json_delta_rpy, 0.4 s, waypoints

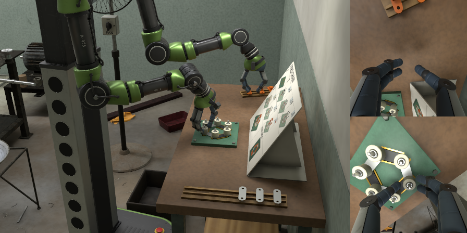R 397 69 49, 0 0 -100, -50 -87 0, 32, tips 0 -25 146, 12 24 147, -12 25 147. L 520 381 96, 0 0 -100, 100 0 0, 25, tips 0 22 145, 12 -20 146, -12 -21 147. Base. Camera 825 -1350 820, -32 84 -44, 94 35 -3

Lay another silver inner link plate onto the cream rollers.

{"right": {"position": {"x": 23.3, "y": -34.0, "z": 40.0}, "rotation": {"roll": 0.3, "pitch": 0.3, "yaw": 0.0}, "grip": 0.26, "thumb": {"thumb_x": 0.0, "thumb_y": -0.4, "thumb_z": 0.0}, "index": {"index_x": 0.0, "index_y": -0.5, "index_z": 0.0}, "middle": {"middle_x": 0.0, "middle_y": 0.3, "middle_z": -0.1}}, "left": {"position": {"x": -0.1, "y": -0.5, "z": 0.2}, "rotation": {"roll": -0.4, "pitch": -0.1, "yaw": -0.4}, "thumb": {"thumb_x": 0.0, "thumb_y": 0.2, "thumb_z": 0.1}, "index": {"index_x": 0.0, "index_y": 0.4, "index_z": 0.1}, "middle": {"middle_x": 0.0, "middle_y": 0.1, "middle_z": 0.1}}, "base": {"forward": -0.4, "left": -0.1, "turn_left": 0.0}}
